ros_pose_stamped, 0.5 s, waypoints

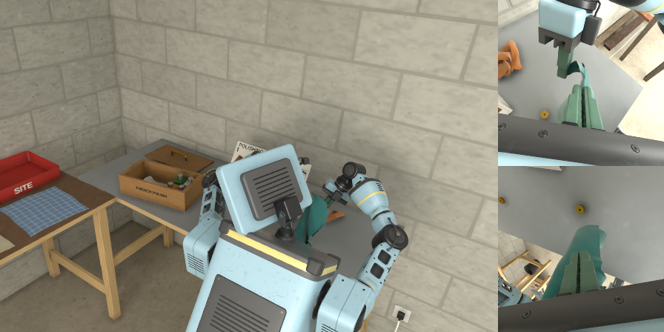R 534 23 215, -25 40 -88, 29 -84 -46, 2. L 467 59 291, 38 -59 -71, -84 -54 0, 2. Base. Camera -804 -409 1137, 75 45 -48, 54 -84 6
right_pose: {position: {x: 0.5343, y: 0.0233, z: 0.2146}, orientation: {x: -0.955, y: -0.172, z: 0.089, w: 0.227}}
right_gripper: {position: 0.0017}
left_pose: {position: {x: 0.4675, y: 0.0589, z: 0.2914}, orientation: {x: 0.812, y: -0.441, z: 0.335, w: 0.184}}
left_gripper: {position: 0.0024}
base: {forward: 0.0000, left: 0.0000, turn_left: 0.000}

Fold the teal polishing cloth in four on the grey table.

right_pose: {position: {x: 0.5389, y: -0.0016, z: 0.2527}, orientation: {x: -0.965, y: -0.173, z: 0.070, w: 0.182}}
right_gripper: {position: 0.0028}
left_pose: {position: {x: 0.4668, y: 0.0590, z: 0.2915}, orientation: {x: 0.812, y: -0.440, z: 0.335, w: 0.185}}
left_gripper: {position: 0.0031}
base: {forward: 0.0001, left: 0.0000, turn_left: 0.000}
